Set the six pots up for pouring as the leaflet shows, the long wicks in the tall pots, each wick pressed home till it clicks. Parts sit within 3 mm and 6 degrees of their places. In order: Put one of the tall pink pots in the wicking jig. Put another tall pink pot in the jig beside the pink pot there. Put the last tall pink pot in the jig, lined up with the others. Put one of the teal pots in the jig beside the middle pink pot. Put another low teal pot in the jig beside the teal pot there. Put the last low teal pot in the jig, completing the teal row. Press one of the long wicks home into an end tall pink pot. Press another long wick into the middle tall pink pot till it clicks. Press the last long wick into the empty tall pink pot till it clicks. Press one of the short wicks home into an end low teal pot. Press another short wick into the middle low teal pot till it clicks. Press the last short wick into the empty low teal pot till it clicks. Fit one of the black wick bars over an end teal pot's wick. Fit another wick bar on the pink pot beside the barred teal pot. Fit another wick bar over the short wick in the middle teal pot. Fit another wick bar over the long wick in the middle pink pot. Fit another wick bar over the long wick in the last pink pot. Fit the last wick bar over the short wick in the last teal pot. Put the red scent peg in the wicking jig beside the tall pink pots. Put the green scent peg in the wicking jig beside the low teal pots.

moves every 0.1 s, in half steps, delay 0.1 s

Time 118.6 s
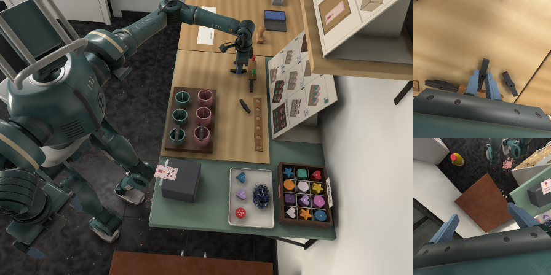C558 R426682298500600500548500588110e352644300 L545753496501600499498501600016e472697517

L499484498500496500500
L495468493500488500500
L482450479500478500500
L470438465500468500500
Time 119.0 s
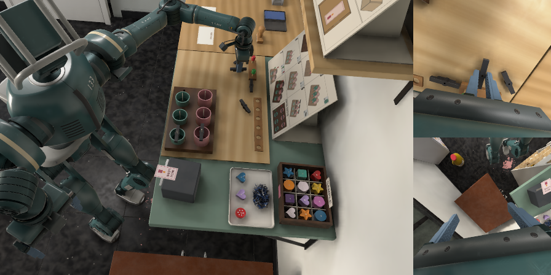C558 R426682298500600500548500588110e352644300 L544748495501600499492501600016e472696517

L458440453500464500500
L452448444500464500500
L448456440501462502500
L444462437501462502500
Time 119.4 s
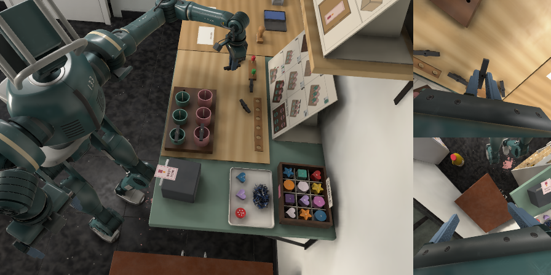C558 R426682298500600500548500588110e352644300 L534736484501600500466501594016e469695519

L441466434498462501500
L441468434498462501500
L441472434498462501500
Re498500501 L442476431500462500500e511488491
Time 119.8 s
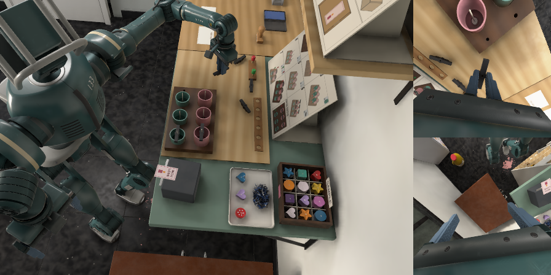C558 R426682298500600500548500588110e352644300 L523729471501600500443501582016e468695519

L439480430501462502500
L439482430499464503500
L439486430498464501500
L439488430498462501500
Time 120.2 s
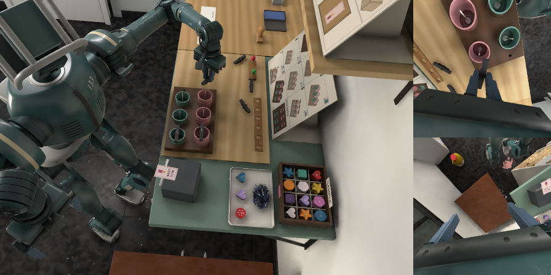C558 R426682298500600500548500588110e352644300 L508724454501600500420500560016e472692517

L439492430498462501500
L439498430498462501500e530478468
L439506430498462501500
L441514434500462500500
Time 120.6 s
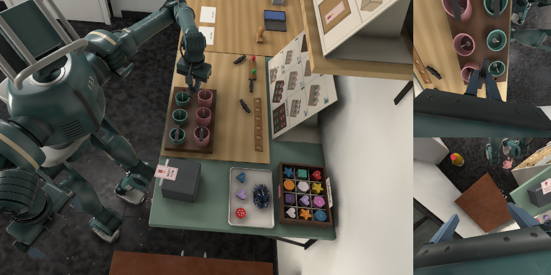C558 R426683298500600500548500588110e352644300 L495723439501600500406501535016e478689511

L449526442500466500500
L460536452498470501500
L476536474498476501500
L489528490498484501500
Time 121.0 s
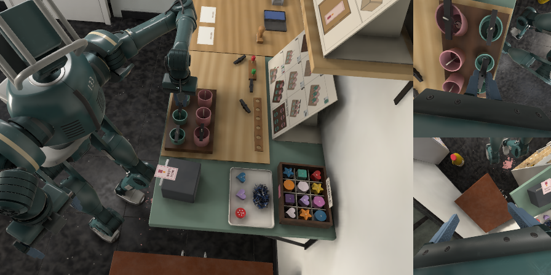C558 R426683298500600500548500588110e352644301 L485729427501600500401501511016e485686502

L497516497
hold
hold
hold
L500508500
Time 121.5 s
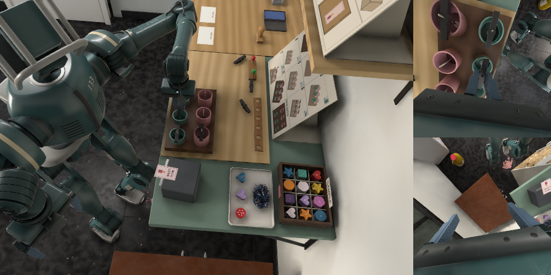C558 R426682298500600500548500588110e352644301 L484732426500600499400500506016e486687501

L500516500
L500518500
L500516500
L501516502
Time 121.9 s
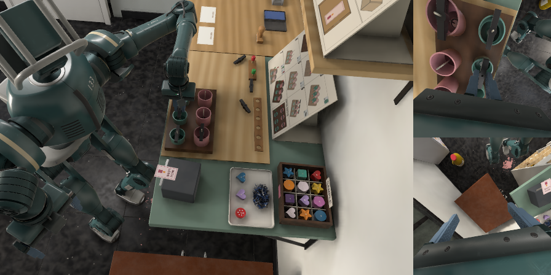C558 R426682298500600500548500588110e352644301 L484735426500600499400500506016e486688501

L501514502
L500514500
L499514498
L500514500
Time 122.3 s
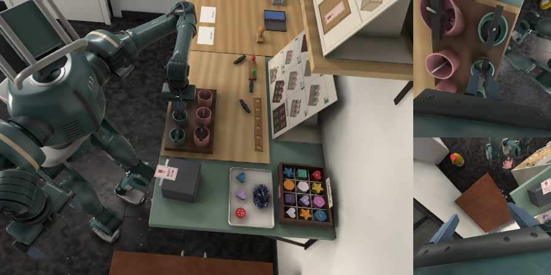C558 R426682298500600500548500588110e352644300 L484738426500600499400500506016e486690502

L500514500
L500514500
L500512500
hold
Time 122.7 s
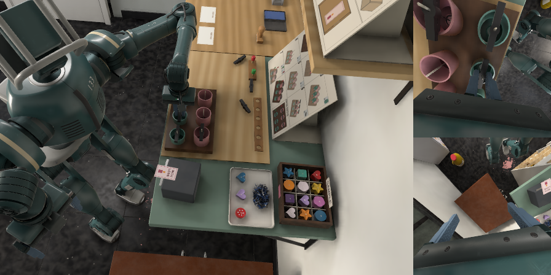C558 R426682298500600500548500588110e352644300 L484741426500600500400500506016e486691502

hold
L500500500500500500510
L500500500500500500506
hold
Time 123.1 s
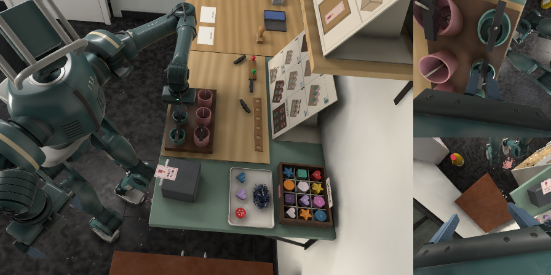C558 R426683298500600500548500588110e352644300 L484742426500600499400500506021e486691502

hold
L500498500
L500486500
L503472501
L514460503500496500500
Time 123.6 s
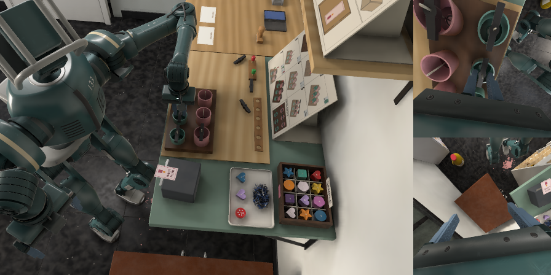C558 R426682298500600500548500588110e352644301 L484740426500600499400500506022e486691502

L530456509501492502508e494480502
L558466519500486500500
L583482525500480500500
L596494531500478500500
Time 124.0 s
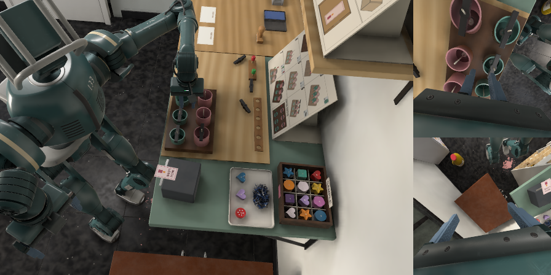C558 R426682298500600500548500588110e352644300 L494732429500600499400500498030e484688503

L599502532502480499500
L599510532502480499500
L600514531502478499500
L600518531499478498500
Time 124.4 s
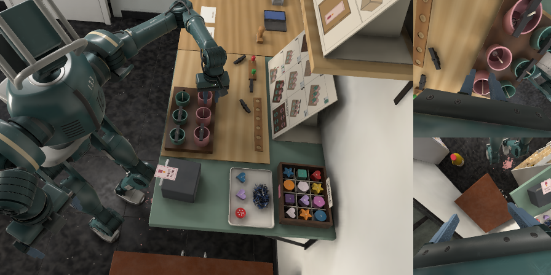C558 R426682298500600500548500588110e352644300 L515732436499600499402499482030e484689504

L600522531499478498500
L597526528501478497500
L594532527501478497500
L580536524501482497500
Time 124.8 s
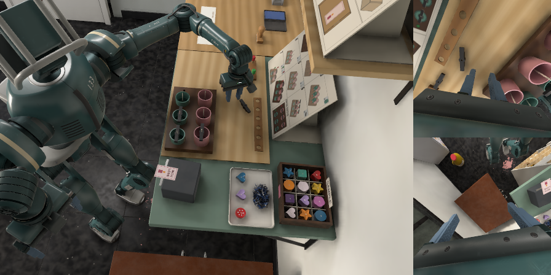C558 R426682298500600500548500588110e352644300 L537737443500600499406499465030e487691500

L561536520502486499500e517502473
L540532511501490497500
L519524503499492498500
L507514501
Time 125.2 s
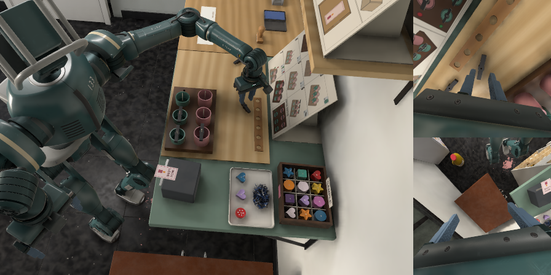C558 R426683298500600500548500588110e352644300 L548744447500600499410500456030e490692495

hold
hold
L499500498
hold
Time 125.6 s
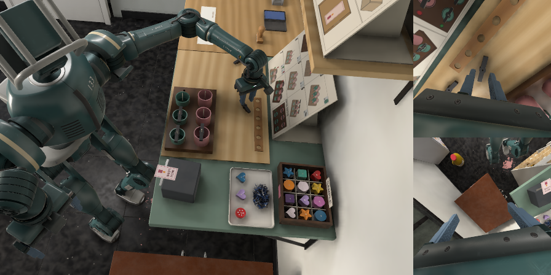C558 R426682298500600500548500588110e352644301 L549745447500600499411500455030e490692495

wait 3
L497500499
hold
L500500500
hold
L500506500
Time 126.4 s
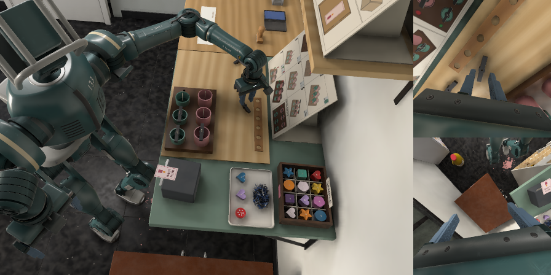C558 R426682298500600500548500588110e352644301 L549745447500600499411500455030e490692495

L500514500
L499522503
L499530503
L499530503
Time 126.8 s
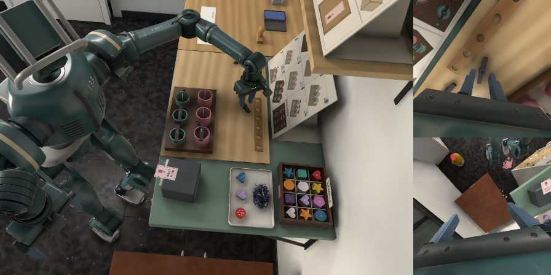C558 R426682298500600500548500588110e352644301 L548749447500600499411500455030e490693495

L501522502
L500512500
hold
hold
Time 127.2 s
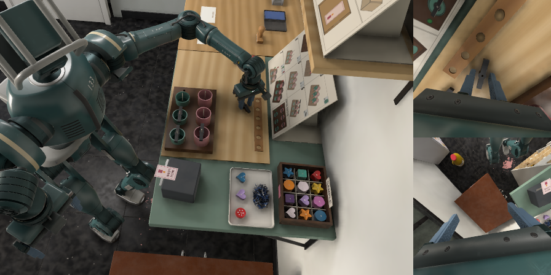C558 R426682298500600500548500588110e352644301 L548753447500600499411500455030e490695495

L500500500500500500480
hold
hold
hold
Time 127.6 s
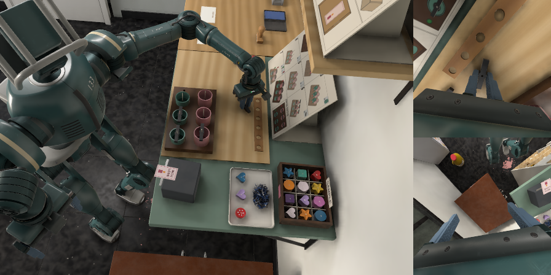C558 R426682298500600500548500588110e352644301 L548753447500600499411500455016e490695495

L500498500
L495488498500504500500
L486474493500508500500
L467458484500514500500
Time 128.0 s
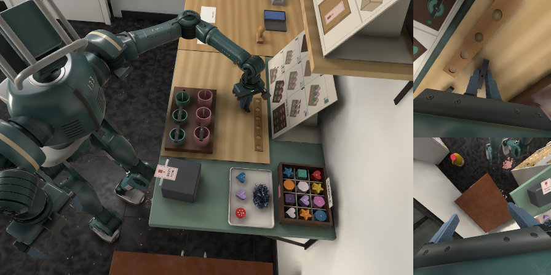C558 R426682298500600500548500588110e352644301 L548751447500600499410500457016e490694496

L447446473500520500500
L435440465500524500500
L427440462500526500500
L424444459501528502500
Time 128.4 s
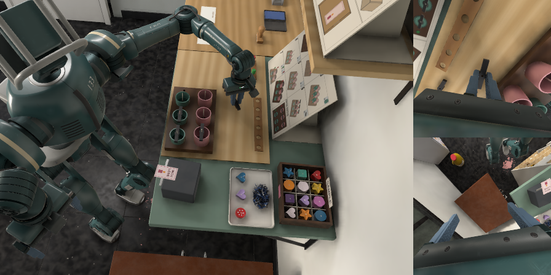C558 R426682298500600500548500588110e352644301 L538741442501600499405501469016e488692499

L422448460501528502500e496476502
L419450459501526502500e499478498
L419456459499526503500e503484492
L427470462499524503500
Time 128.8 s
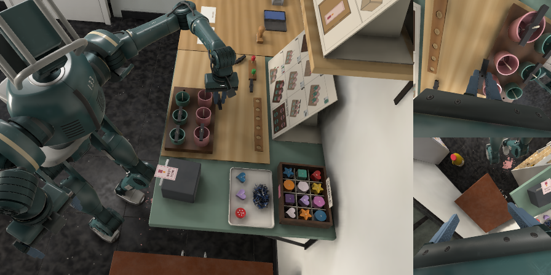C558 R426682298500600500548500588110e352644300 L518728431501600500400501492016e487687499

L438484468500520500500
L458500479500514500500
L480512489501508502500
hold
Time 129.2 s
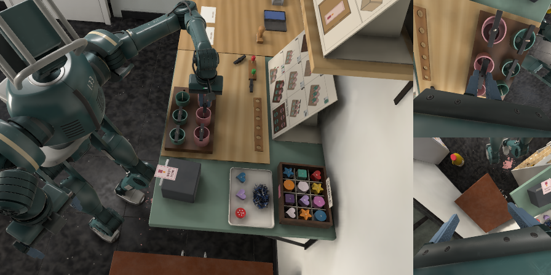C558 R426683298500600500548500588110e352644300 L507726426501600500400501505016e488686498

L499504498
hold
hold
L500508500
L500516500500502500500
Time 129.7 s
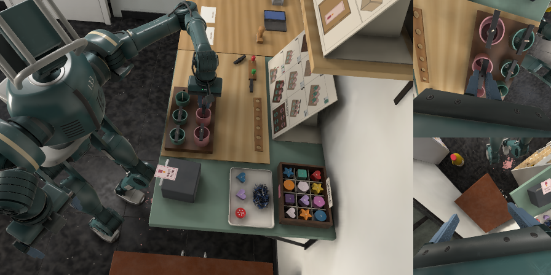C558 R426682298500600500548500588110e352644300 L506726425500600500400500506016e488686497

L500518500
L498516501
L498514501
L500514500
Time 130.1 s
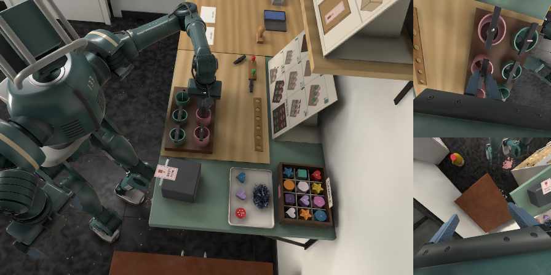C558 R426682298500600500548500588110e352644300 L506730425500600500400500507016e488687497

L502514499
L500514500
L500514500
L500514500
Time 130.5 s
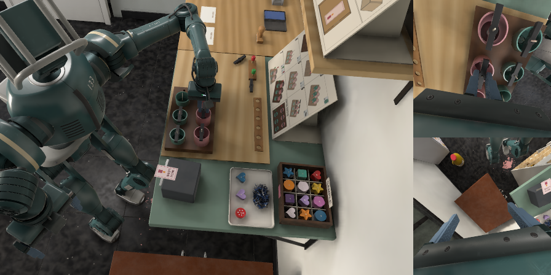C558 R426682298500600500548500588110e352644300 L506734425500600500400500507016e488688498

L500512500
L500510500
L500506500
hold
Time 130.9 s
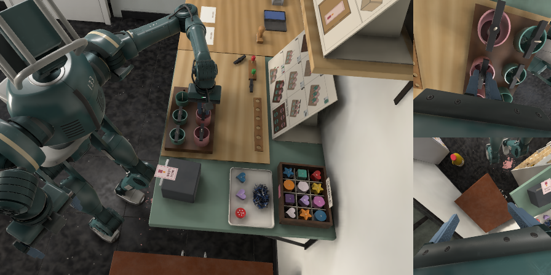C558 R426682298500600500548500588110e352644300 L506736425500600500400501507016e488689498

hold
L500500500500500500510
L500500500500500500506
hold
hold
